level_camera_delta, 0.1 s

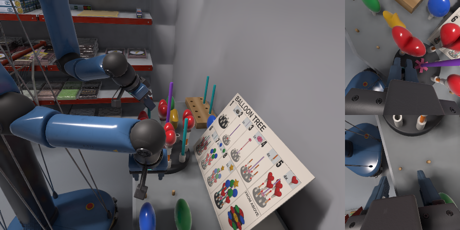R -43 482 436, -3 92 39, 100 0 9, 58. L -63 409 716, 45 82 36, 63 0 -78, 10. Base. Camera 622, 3 53 85, 100 -6 0

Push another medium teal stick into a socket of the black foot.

R500500500 L500500500500500500520 B500500500
